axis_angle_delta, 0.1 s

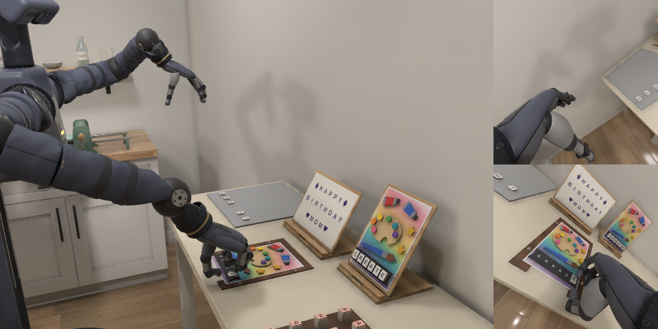R 447 -495 12, 0 0 -100, 100 3 0, 13, tips 18 27 107, 18 66 108, 7 44 65, -10 42 57, -22 41 51. L 498 168 280, 0 0 -100, -100 0 0, 96, tips 15 12 123, 21 -106 124, 4 -106 125, -13 -107 122, -28 -104 102. Camera 254 -1282 495, 28 91 -29, 95 -30 -4

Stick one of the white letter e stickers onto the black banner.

right position: -0.4 -0.1 -0.4; rotation: 0.92 0.38 -0.06 0.1; gripper: 1.4; thumb: 0.0 -0.1 0.0; index: -0.1 0.1 0.0; middle: 0.0 -0.1 0.7; ring: 0.0 -0.1 0.4; little: 0.0 0.0 0.3
left position: 0.0 0.0 0.0
